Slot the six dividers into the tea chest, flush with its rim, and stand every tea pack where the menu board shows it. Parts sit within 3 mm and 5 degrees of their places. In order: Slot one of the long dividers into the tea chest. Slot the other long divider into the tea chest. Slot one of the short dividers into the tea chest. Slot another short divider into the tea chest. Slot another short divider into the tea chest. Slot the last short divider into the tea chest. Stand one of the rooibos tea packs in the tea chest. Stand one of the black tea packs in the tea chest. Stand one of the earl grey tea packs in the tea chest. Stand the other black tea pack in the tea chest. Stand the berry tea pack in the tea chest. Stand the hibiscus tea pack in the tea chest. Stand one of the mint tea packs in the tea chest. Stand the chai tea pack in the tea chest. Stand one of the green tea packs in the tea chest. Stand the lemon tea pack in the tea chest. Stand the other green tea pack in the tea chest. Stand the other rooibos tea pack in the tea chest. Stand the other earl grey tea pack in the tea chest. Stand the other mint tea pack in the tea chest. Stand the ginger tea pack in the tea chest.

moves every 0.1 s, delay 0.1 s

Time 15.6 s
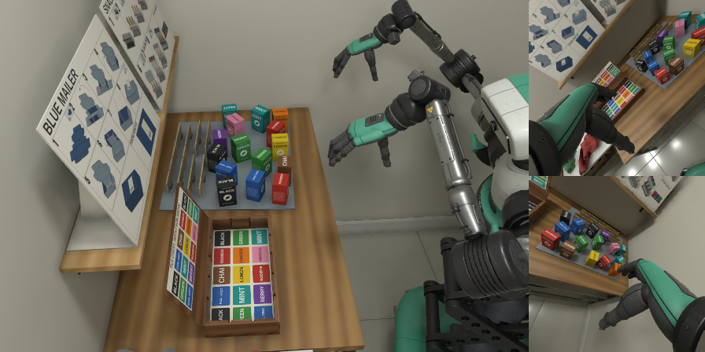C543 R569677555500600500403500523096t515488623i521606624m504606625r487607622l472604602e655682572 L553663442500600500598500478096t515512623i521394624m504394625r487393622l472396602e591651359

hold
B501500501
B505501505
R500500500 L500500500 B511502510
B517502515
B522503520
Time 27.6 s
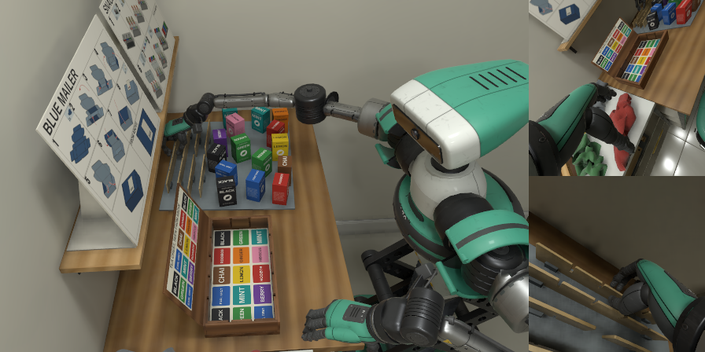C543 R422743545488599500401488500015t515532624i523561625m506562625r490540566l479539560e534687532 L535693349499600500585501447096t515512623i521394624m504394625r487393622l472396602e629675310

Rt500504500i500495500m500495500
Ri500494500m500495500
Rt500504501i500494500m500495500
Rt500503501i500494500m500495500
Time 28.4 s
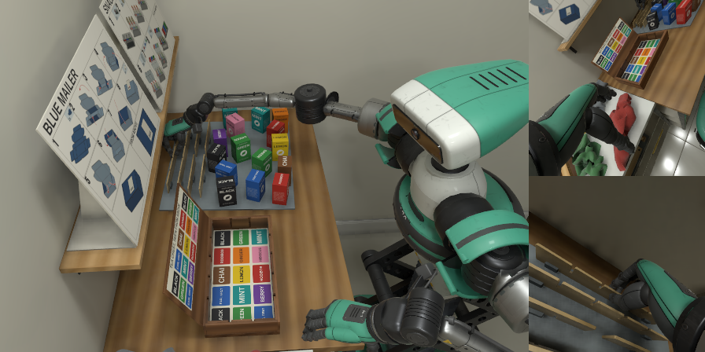C543 R422743545488599500401488500000t515538625i524552626m506553625r490540566l479539559e534687532 L535693349499600500585501447096t515512623i521394624m504394625r487393622l472396602e629675310

Rt509551463i493473484m498476483l501500497
Rt509549464i493473483r500500497
Ri493472483r500500497l501501498
Rt509548465l500500498
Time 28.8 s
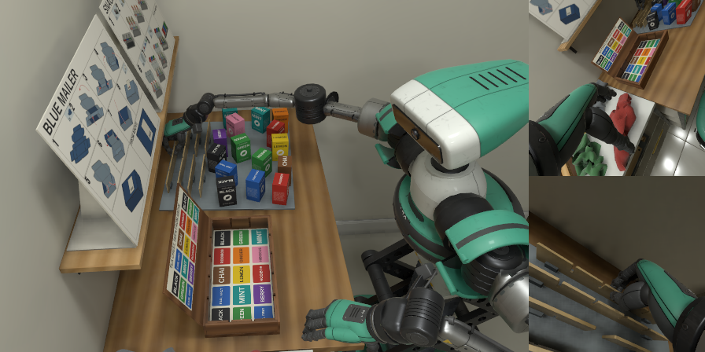C543 R422743545488599500401488500000t515540624i524552625m506553625r490540562l479540556e534687532 L535693349499600500585501447096t515512623i521394624m504394625r487393622l472396602e629675310

R500495500r500500497l500500498
R500487500l500500498
R502477498r500501497l500501498e505486508
R506469496e508481515
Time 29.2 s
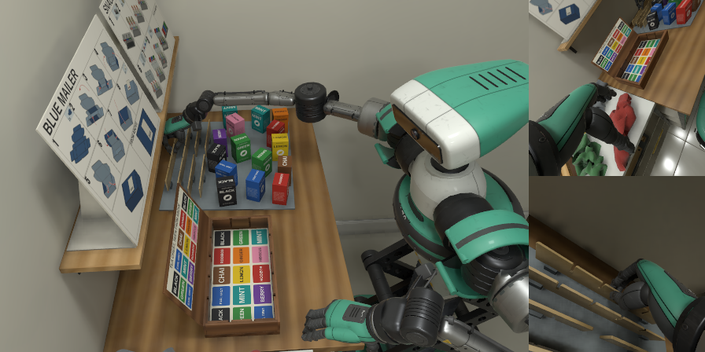C543 R422738545488599500401488500000t515540624i524552625m506553625r490540559l479540553e535684533 L535693350500600500585500447096t515512623i521394624m504394625r487393622l472396602e629675310

R513465491r500501498l500501498
R523465482
R531467474
R538471468r499501499l500501499
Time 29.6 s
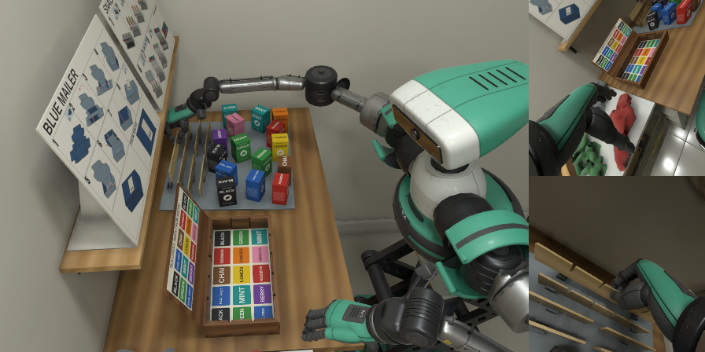C543 R431724538487599500401487500000t515540624i524552625m506553625r490541557l478541552e545676545 L535693350500600500585500447096t515512623i521394624m504394625r487393622l472396602e629675310

R541475463499499500500
R541478460
R539482457
R537486454499499500500
